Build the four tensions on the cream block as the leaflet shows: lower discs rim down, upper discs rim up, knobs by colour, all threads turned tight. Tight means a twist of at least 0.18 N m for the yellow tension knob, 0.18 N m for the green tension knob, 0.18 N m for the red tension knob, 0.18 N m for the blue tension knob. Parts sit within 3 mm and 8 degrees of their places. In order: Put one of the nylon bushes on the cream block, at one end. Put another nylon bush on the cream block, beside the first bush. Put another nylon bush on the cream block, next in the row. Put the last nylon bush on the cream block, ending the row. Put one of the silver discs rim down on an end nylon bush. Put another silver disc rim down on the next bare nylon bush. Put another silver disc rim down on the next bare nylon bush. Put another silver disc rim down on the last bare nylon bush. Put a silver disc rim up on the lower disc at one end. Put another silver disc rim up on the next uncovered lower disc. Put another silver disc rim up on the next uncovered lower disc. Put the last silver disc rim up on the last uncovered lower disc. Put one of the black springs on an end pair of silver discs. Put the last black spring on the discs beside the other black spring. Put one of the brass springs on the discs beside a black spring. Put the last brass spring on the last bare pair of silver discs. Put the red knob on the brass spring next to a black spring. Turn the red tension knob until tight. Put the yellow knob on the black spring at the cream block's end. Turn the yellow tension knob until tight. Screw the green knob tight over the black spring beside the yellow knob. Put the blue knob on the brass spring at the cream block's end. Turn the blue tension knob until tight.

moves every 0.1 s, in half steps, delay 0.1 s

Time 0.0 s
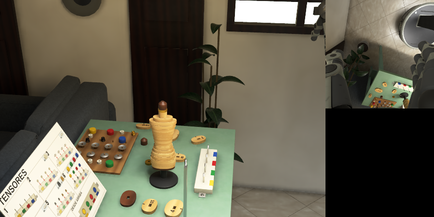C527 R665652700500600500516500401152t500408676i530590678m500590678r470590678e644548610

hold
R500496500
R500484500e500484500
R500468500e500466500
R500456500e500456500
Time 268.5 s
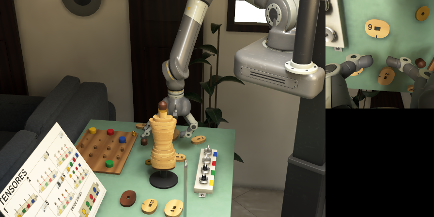C527 R510725640501600500401501511025t500474658i530625657m500523660r470625657e550577684

R419506560e492524499
R418506557e490528498
R416506557e483532494
R414506556e483540494
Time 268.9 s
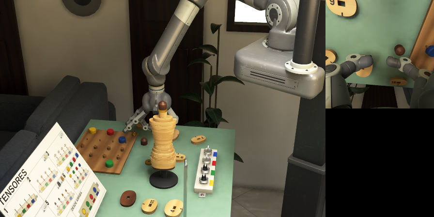C527 R491726654500600500401500510025t500474658i530625657m500523660r470625657e547581684

R417508553500502500500
R427512548
R440516538
R461520526
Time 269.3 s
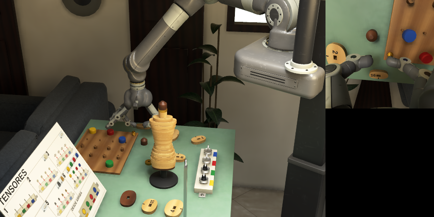C527 R473728665501600499401502511025t500474658i530625657m500523660r470625657e543592682

R480516514
hold
hold
R500498500
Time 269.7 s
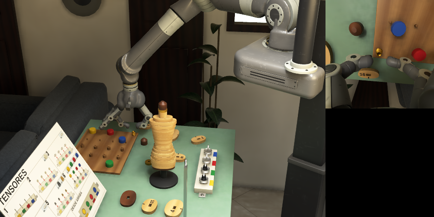C527 R467731669501600499401501511025t500474658i530625657m500523660r470625657e541597680

hold
hold
R501516498501502503500
R501530498
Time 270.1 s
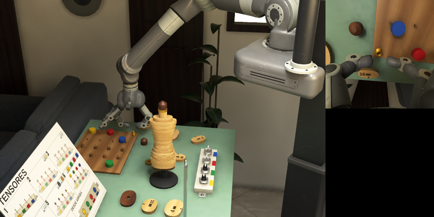C527 R467731669500600500401500511025t500474658i530625657m500523660r470625657e541597680

R501536498
R501534498
R501522498
hold
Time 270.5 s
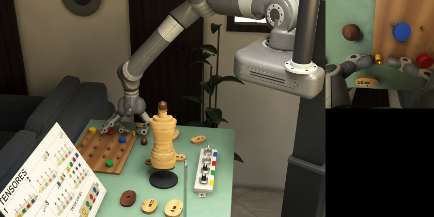C527 R467739669500600500401500512025t500474658i530625657m500523660r470625657e540602679

hold
hold
Rt500505500m500495500
hold
Rt500505500m500495500
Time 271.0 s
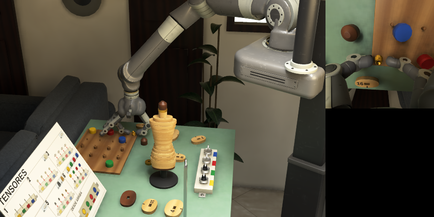C527 R467739669500600500401500512022t500476658i530625657m500521660r470625657e539603679

Rt500504500m500494500
Rt500503500m500494500
Rt500503500m500494500
Rt500500499m500499500
